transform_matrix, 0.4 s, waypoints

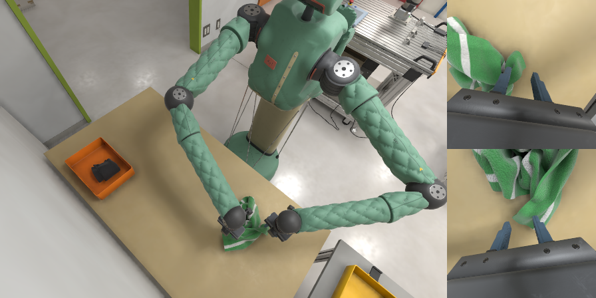R 776 304 874, 1 6 -100, 3 100 6, 46. L 644 441 873, -1 -6 -100, 14 99 -6, 42. Base. Camera 1015 335 1924, -44 -27 -86, -66 74 10
right matrix: -1.000 0.029 0.007 0.776 0.029 0.998 0.060 0.304 -0.005 0.060 -0.998 0.874; gripper: 0.046
left matrix: -0.990 0.138 -0.009 0.644 0.138 0.988 -0.064 0.441 0.000 -0.064 -0.998 0.873; gripper: 0.042
base: 0.000 0.000 0.000

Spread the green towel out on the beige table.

right matrix: -1.000 0.020 0.003 0.780 0.020 0.998 0.067 0.294 -0.002 0.067 -0.998 0.833; gripper: 0.047
left matrix: -0.990 0.138 -0.010 0.651 0.138 0.988 -0.068 0.441 0.000 -0.069 -0.998 0.832
